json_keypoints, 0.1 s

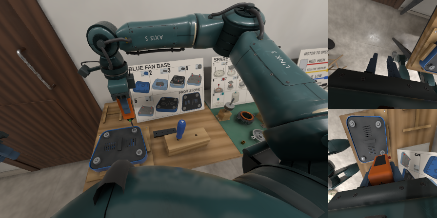R 421 7 225, 0 2 -100, 100 -6 0, 42. L 398 403 145, 0 1 -100, -12 -99 -1, 27. Base. Head -19 46. Camera 105 -27 501, 66 -23 -72, -33 -94 0
{"right": {"points": [421.3, 4.4, 344.5, 390.1, 8.3, 224.6, 451.8, 4.7, 224.4]}, "left": {"points": [398.9, 401.7, 264.7, 395.5, 379.1, 144.5, 401.4, 426.0, 144.9]}, "base": [0.0, 0.0, 0.000], "head": [-0.338, 0.799]}

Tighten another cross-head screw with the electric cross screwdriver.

{"right": {"points": [421.2, 4.5, 354.5, 395.7, 7.4, 234.6, 446.2, 5.6, 234.4]}, "left": {"points": [398.7, 401.5, 264.5, 395.4, 378.9, 144.4, 401.3, 425.8, 144.7]}, "base": [-0.2, -0.1, 0.000], "head": [-0.336, 0.798]}
